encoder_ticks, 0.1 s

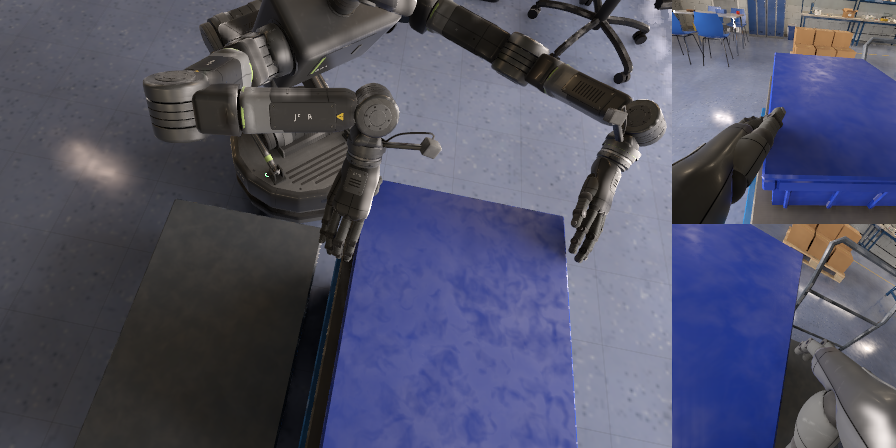R joints -18 137 69 106 90 -99 116, 592 -236 830, 6 16 -98, 53 -84 -11, 96, tips 15 -36 106, 21 130 107, 4 130 108, -13 131 104, -30 123 86. L joints 120 16 -50 31 100 -81 -1, 779 98 826, -31 -57 -76, -88 48 -1, 28, tips 56 -104 75, 26 -140 101, 5 -153 102, -18 -145 97, -40 -122 85. Torso joints 20. Camera 821 -521 1543, -31 30 -90, 56 82 8
1838,3603,2838,3257,3078,926,3364,96,15,-36,106,21,130,107,4,130,108,-13,131,104,-30,123,86,3415,2231,1478,2405,3180,1127,2037,28,56,-104,75,26,-140,101,5,-153,102,-18,-145,97,-40,-122,85,20

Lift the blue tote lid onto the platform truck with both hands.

1835,3601,2835,3263,3074,930,3368,96,15,-36,106,21,130,107,4,130,108,-13,130,105,-31,124,84,3404,2238,1479,2425,3179,1133,2045,28,56,-104,75,27,-143,98,5,-153,102,-17,-145,98,-40,-122,85,20
